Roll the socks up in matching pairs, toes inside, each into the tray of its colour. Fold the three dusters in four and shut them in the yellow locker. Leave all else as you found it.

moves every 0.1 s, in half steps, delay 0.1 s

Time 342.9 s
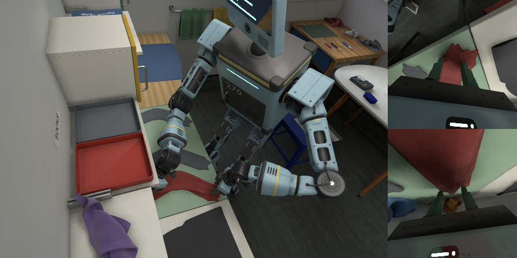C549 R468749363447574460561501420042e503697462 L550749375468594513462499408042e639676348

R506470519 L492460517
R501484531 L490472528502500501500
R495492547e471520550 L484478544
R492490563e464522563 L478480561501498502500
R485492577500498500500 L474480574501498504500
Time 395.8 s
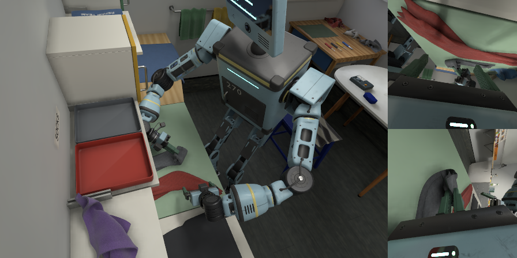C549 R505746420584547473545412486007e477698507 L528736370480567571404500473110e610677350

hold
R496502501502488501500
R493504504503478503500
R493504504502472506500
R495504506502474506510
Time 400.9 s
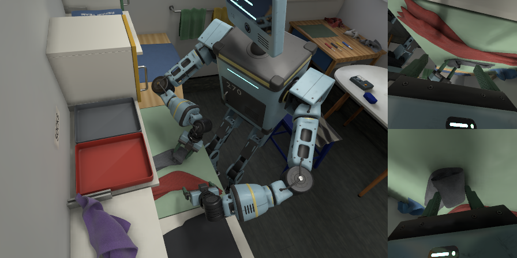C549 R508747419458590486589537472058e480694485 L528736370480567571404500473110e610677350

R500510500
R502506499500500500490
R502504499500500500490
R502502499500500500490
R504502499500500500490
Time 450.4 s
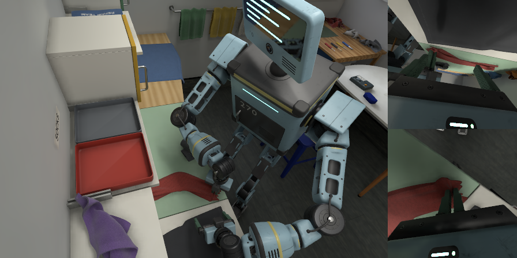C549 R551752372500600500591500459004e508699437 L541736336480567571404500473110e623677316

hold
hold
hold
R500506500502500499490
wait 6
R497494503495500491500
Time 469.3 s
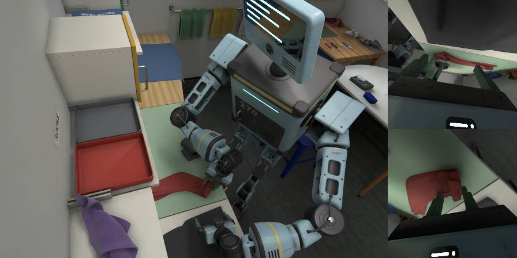C549 R542744375468595495588528462043e508698436 L541736336480567571404500473110e623677316

R495526504
R495522504500500500493
R498514501
R500506500500500500490
R502502499
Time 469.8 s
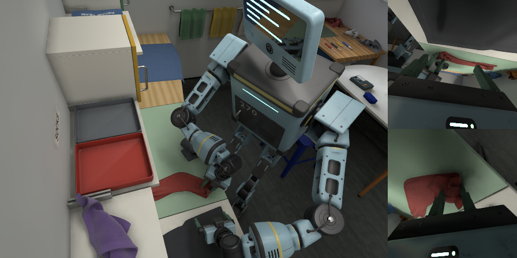C549 R541750375465594497587531462036e508697435 L541736336480567571404500473110e623677316

R504502499500500500492
hold
R504502499500500500493
hold
R504500499
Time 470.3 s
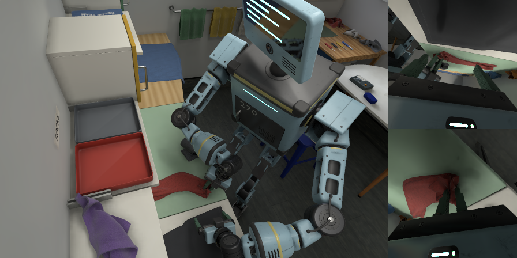C549 R542751375465594497587531462014e509698435 L541736336480567571404500473110e623677316

R502500499500500500495
hold
R502502499500500500496
hold
hold
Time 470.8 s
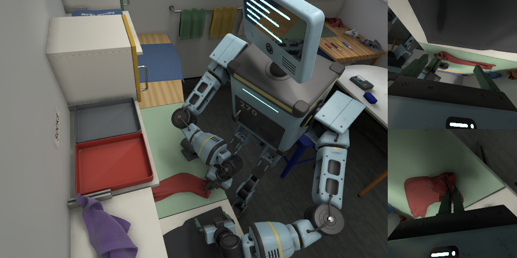C549 R542750375465594497587531462007e509698435 L541736336480567571404500473110e623677316

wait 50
R500500500499500496500
R502498499495500489500
R504494499490500480500
R502488499488500474500
R498482501488500474500
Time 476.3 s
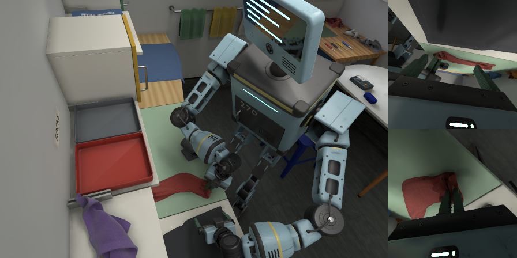C549 R543750374472596493589523461006e507698438 L541736336479567571404500473110e623677316

R498482501488500474500
R498484501488500474500
R496490501488498472500
R494494502487498470500
R493494504486498469500e474502554
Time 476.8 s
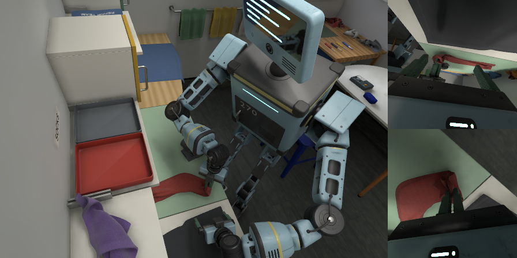C549 R542746375494598483592499460006e500700449 L541736336479567571404500473110e623677316

R493494504486500469500
R491492505486500469500
R489494505486498469500
R488494503486498469500
R488496503488498468500
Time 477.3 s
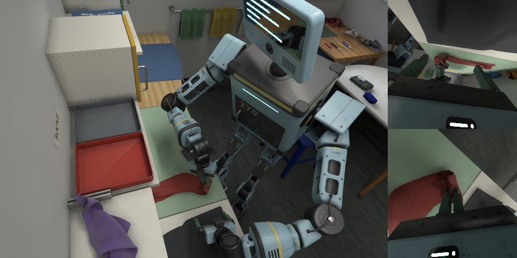C549 R539744376526592470586464464006e494701464 L541736336479567571404500473110e623677316

R488496503488498466500
R487498506488496466500
R487502506490494465500
R487504504490494465500
R486506502490496467500
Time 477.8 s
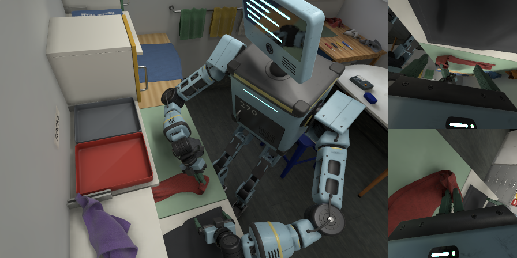C549 R536743377554575463571435472006e494703475 L541736336479567571404500473110e623677316

R485508505490496467490
R485510505490494465500
R485510505490494467500
R492506500494498481500
R498502501498500494500
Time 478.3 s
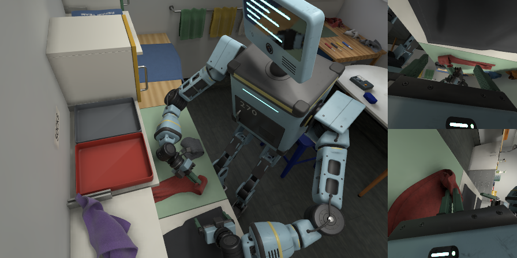C549 R532746378577551460548414482005e498707477 L541736336479567571404500473110e623677316

hold
hold
R500500500
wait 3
R498504501501500504500
R494506502502498506510
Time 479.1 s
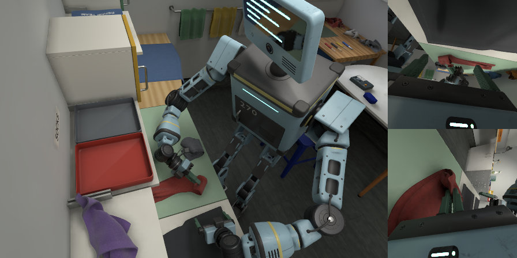C549 R532746378578549460546413483005e498708477 L541736336479567571404500473110e623677316

R496504501501498504503
R498502501501500502503
R500500500
hold
hold
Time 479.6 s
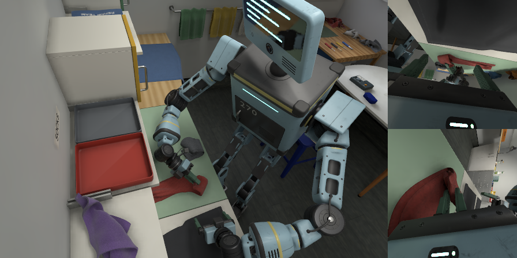C549 R531747379576551461548414482013e498707477 L541736336480567571404500473110e623677316

R500498500500500500507
hold
R498498501500500500504
R489496505500504506500
R479490508500506513504
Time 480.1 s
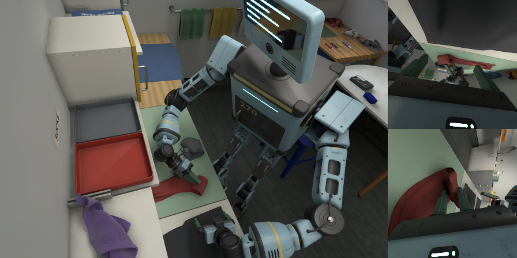C549 R531746379576552460549415482024e498707477 L541736336480567571404500473110e623677316

R476486509500508515500
R478486509500508515504
R487488506503506524500
R499490502508506533504
R508488500508506535500
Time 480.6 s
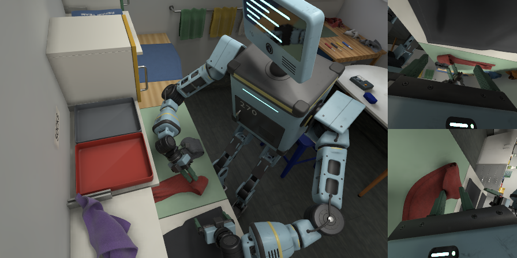C549 R525743381564563457560423478032e493703482 L541736336480567571404500473110e623677316

R515488502508506535504
R520488503509506537500
R521488500509506537504
R518492499509506537500e495490462
R516496499511506536500
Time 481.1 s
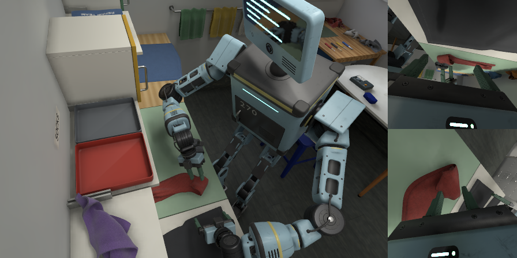C549 R530740381532586460583454468044e490699479 L541736336480567571404500473110e623677316

R514498498514504533500
R514500498518500532504
R513500496520498532500
R513500496520498532500
R515502495520500532500
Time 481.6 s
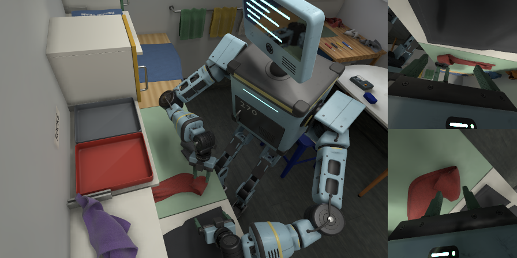C549 R534739380502596473592487462048e492698463 L541736336480567571404500473110e623677316

R513500494519500528500
R507500496511500517500
R504500499
R500500500
hold
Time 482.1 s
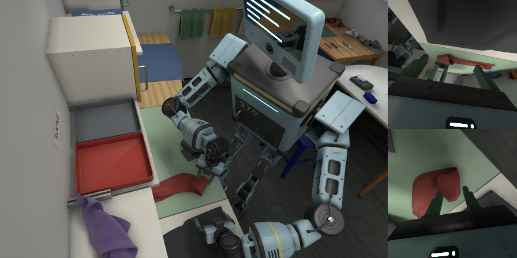C549 R536739379486598483592507462048e497697450 L541736336480567571404500473110e623677316

R500502500502500501504
R499510498508500514500
R497516497512502528500
R495518497514502531500e523490449
R494520500513502530500e519480451
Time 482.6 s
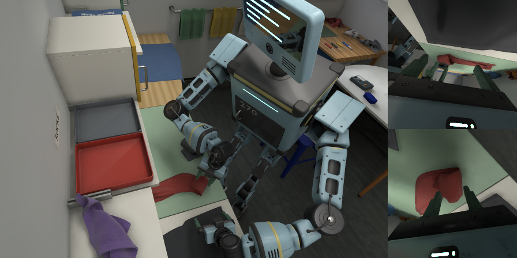C549 R536741379472596490590522462052e499696445 L541736336480567571404500473110e623677316

R494524500508502521500e509480466
R494528502e503492489
R497530503
R497522503499500498492
R499514502
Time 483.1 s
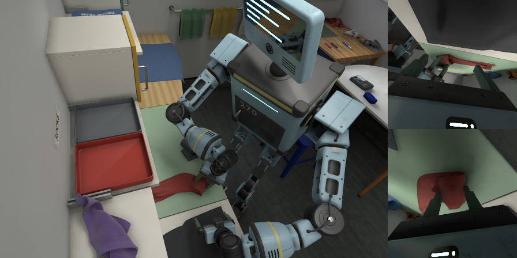C549 R534748379461592495586534463051e502694438 L541736336480567571404500473110e623677316

R500508500500500500490
hold
R502502499500500500490
R502502499
R502502499
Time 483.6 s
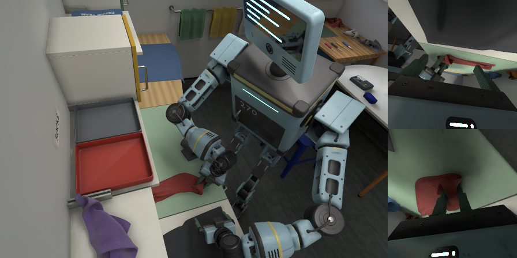C549 R534750379461592495586534463025e502694439 L541736336479567571404500473110e623677316

R502502499
R502502499500500500490
hold
hold
hold
R500500500500500500493
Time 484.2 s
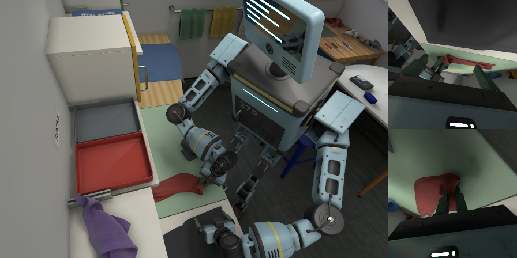C549 R535750379461592494586534463016e502695439 L541736336479567571404500473110e623677316

hold
hold
R501500498
hold
hold
R500502500
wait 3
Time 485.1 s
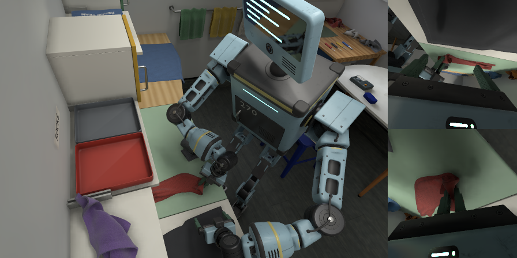C549 R535750379461592494586534463011e503695438 L541736336480567571404500473110e623677316

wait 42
R500500500500500500495
hold
R500500500499500498495
R504498499497498488495
R506494498492498479495
R506488498488498474500
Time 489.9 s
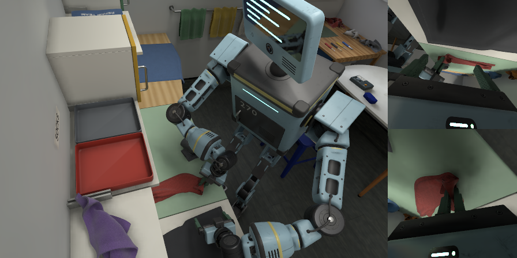C549 R535750379462592494587533463009e502695440 L541736336479567571404500473110e623677316

R504482499488498474500
R503482497488498474500
R505484496490498474500
R504490499489498470500
R500492500486498467500e476500551
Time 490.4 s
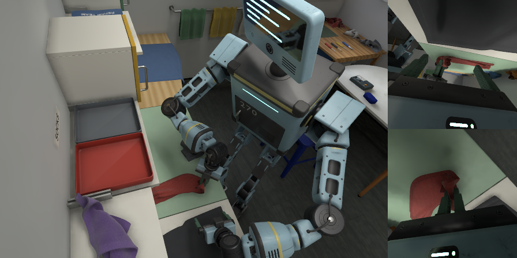C549 R536746378488598483593505462009e495695449 L541736336479567571404500473110e623677316

R494492502486498467500
R492492502486496467500
R491494505485496465500
R489494505485498465500
R487494504488498466500
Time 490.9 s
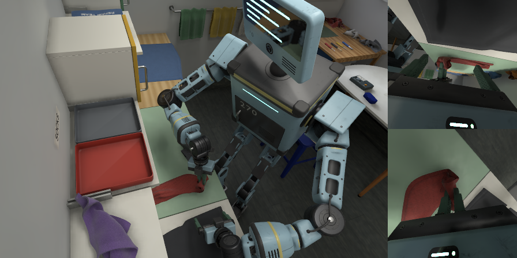C549 R535744378516595472591475466009e490696464 L541736336479567571404500473110e623677316

R488494501488496466500
R488496501490494467500
R488498501493492469500
R490500501493492471500
R490502503495492470500
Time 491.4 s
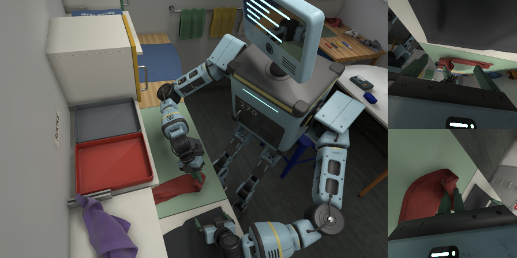C549 R532743379548580465578442474009e488697475 L541736336479567571404500473110e623677316

R488504501495492470500
R488506501495492470500
R489506499493492471500
R487508500493492471500
R487510500495492470500
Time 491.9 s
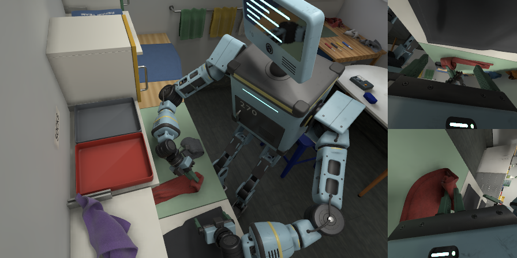C549 R529744380569564466562424482009e491700476 L541736336479567571404500473110e623677316

R487508500496492474500
R492506500497494484500
R498502501498498494500
hold
hold
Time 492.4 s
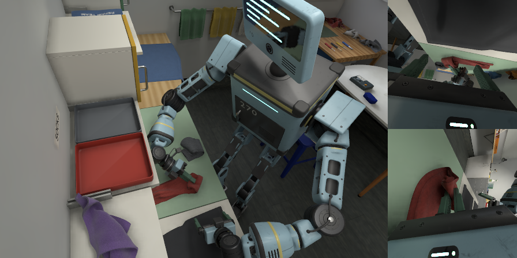C549 R526746380583546468545412489008e494703472 L541736336480567571404500473110e623677316

R506502498501496502500
R510504497501494504500
R510504497501494504500
R506504500501494504500
R504502499
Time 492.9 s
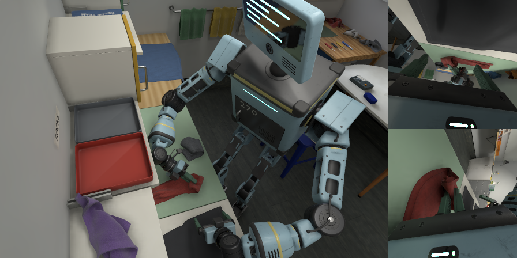C549 R528746379582549471548413489009e494703470 L541736336479567571404500473110e623677316

R502500499500500500510
R500498500500500500507
hold
hold
R500500500500500500508
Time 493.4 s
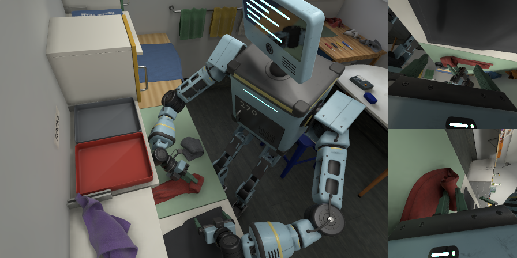C549 R528746379582550473549414490016e494703470 L541736336480567571404500473110e623677316

hold
R498498501498500501508
R488494503497504505500
R476490505499506511504
R471486507498508515500
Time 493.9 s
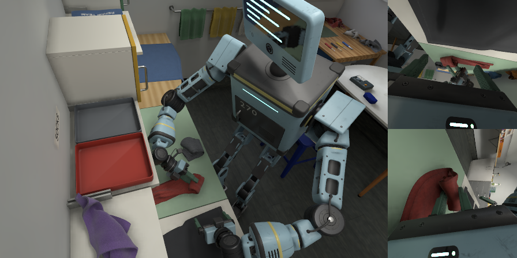C549 R527746380581551471551414490028e494702471 L541736336479567571404500473110e623677316

R473484506499508517503e478478523
R485486505500506521500e477476521
R496490501500506527503
R504490501501506531500
R509488502501506531504
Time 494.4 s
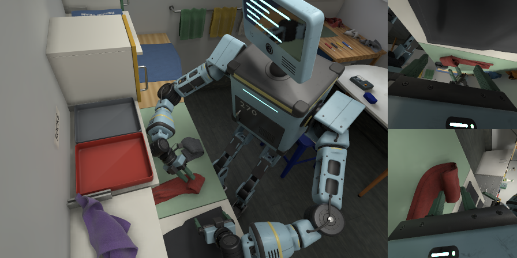C549 R522742381568565466565425487038e488697477 L541736336480567571404500473110e623677316

R511490503501506531500
R513490502503506530503
R513490502503506530500
R515492502501506531503
R516496504501506531500
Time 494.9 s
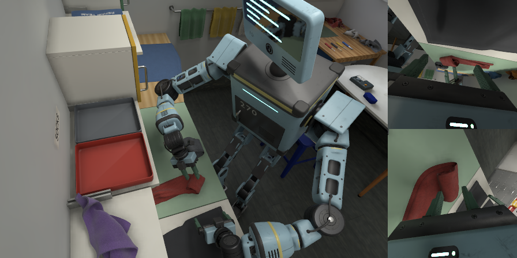C549 R525739381543583464584448482045e485692478 L541736336479567571404500473110e623677316

R513496502501504531500
R511498501507502531500
R511500501512498534505
R513500500515496535500
R515502500514496533500
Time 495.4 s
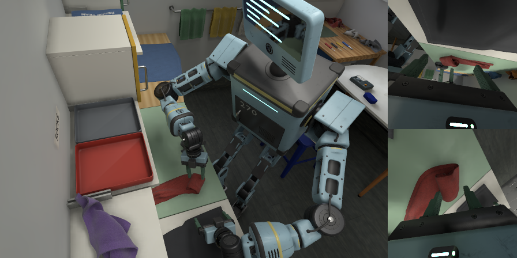C549 R528738382518592465594474478053e485692470 L541736336480567571404500473110e623677316

R514500498514496533500e514490433
R512500497514496531500e516488435
R508500498508498521500
R504500499504500507503
R500500500
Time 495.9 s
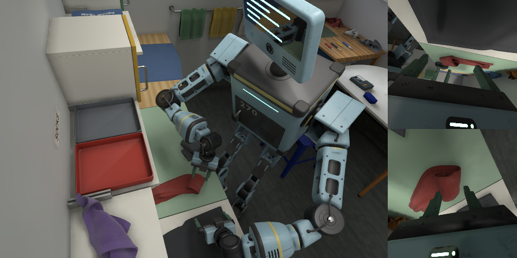C549 R531738381488597477598507480053e489690455 L541736336479567571404500473110e623677316

hold
hold
hold
R500504500501504510500
R502510499504508522500
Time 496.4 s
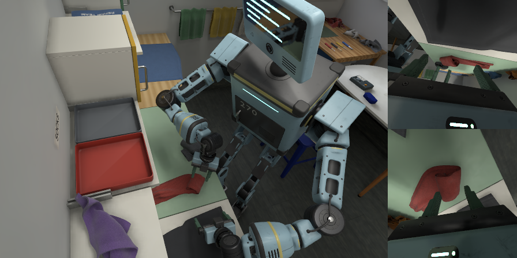C549 R531738381487597478598509480056e489690454 L541736336480567571404500473110e623677316

R501512498505510525500
R499512498506510527500
R496512499506510527500
R496514501505508524500
R496518501503506516500
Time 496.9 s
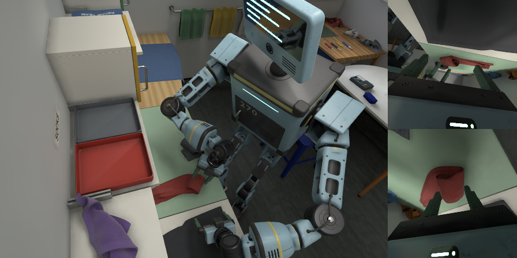C549 R531741381462591485590533472056e495691444 L541736336480567571404500473110e623677316

R496522501
R497524503
R497524503
R498522501
R498516501499500498490e498500501
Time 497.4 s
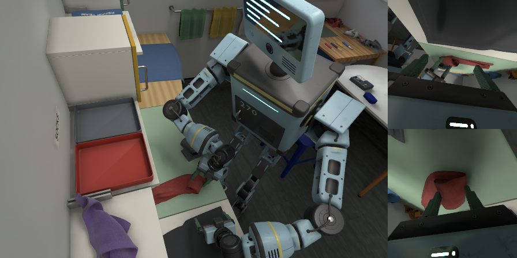C549 R530747381457589486588537471056e498694443 L541736336480567571404500473110e623677316

R498510501
R500506500500500500490
R502504499500500500490
R502504499500500500490
R502502499500500500490
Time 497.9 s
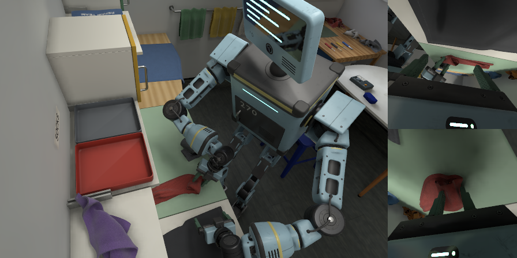C549 R530750381458590486588537471036e498694443 L541736336479567571404500473110e623677316

R502502499500500500490
hold
R502502499500500500504
R500500500500500500490
R500500500500500500490
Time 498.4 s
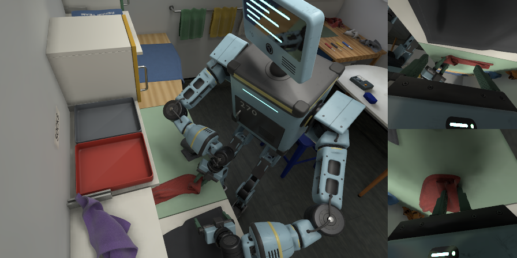C549 R531750381458590486588537471028e498694443 L541736336479567571404500473110e623677316

R500500500500500500490
R502502499
hold
hold
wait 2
R500500500500500500491
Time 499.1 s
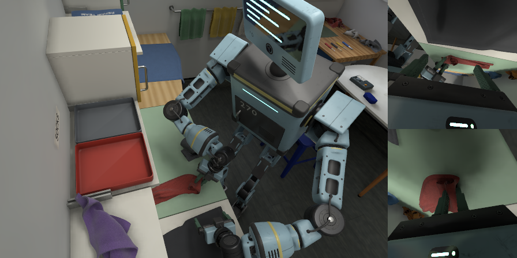C549 R531750381458590486588537471018e498694443 L541736336480567571404500473110e623677316

R499500498500500500491
R499502498500500500494
R500502500
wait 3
R502502499
hold
R507500502499498496500
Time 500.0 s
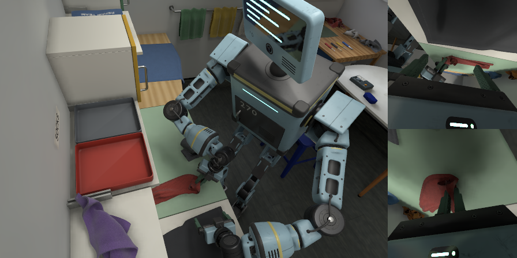C549 R531750381457589486588538471010e499694443 L541736336480567571404500473110e623677316

R515496508498494492500
R525494515499492490500
R535490521499492490500
R535486521497494488500
R528486519497494488500
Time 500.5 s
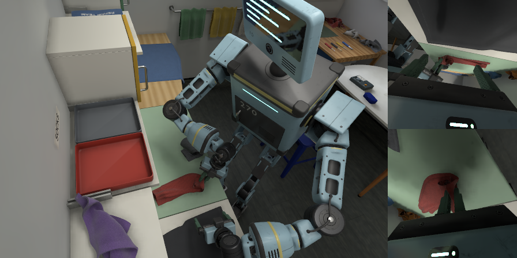C549 R536749384464592483592531475010e498695445 L541736336480567571404500473110e623677316

R519488513496492487500
R509490508494488481500
R501490504493486475500
R498490501494486473500e467484543
R496490499494486473500e469482543
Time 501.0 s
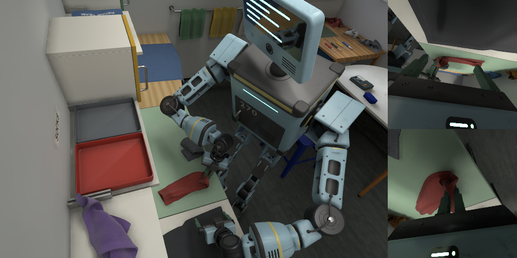C549 R541745387481595476597515483009e493695453 L541736336479567571404500473110e623677316

R494490500493486475500
R494490500493486475500
R494494500492486473500
R493496498494488473500
R493498498498490471500
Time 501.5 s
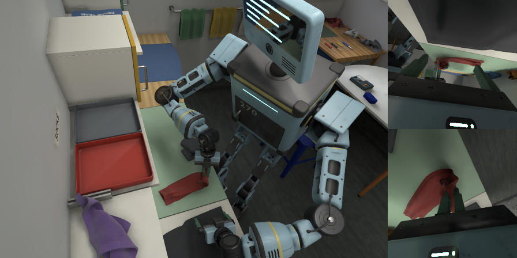C549 R539743387508595470599490496009e486691465 L541736336479567571404500473110e623677316

R491498498501492468500
R489498499501492468500
R487498500501492468500
R485496498501492468500
R486496496501490468500
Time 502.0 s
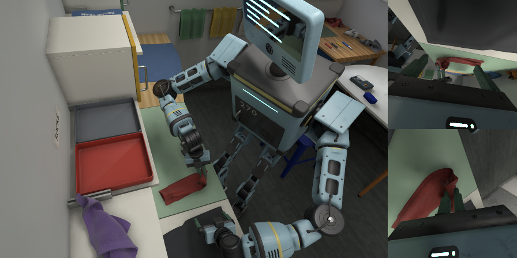C549 R536742387537588472593462504009e483689473 L541736336479567571404500473110e623677316

R488498495501490468500
R489498497502490472500
R489500499507486475495
R489500499510482476500
R491502498510482476500
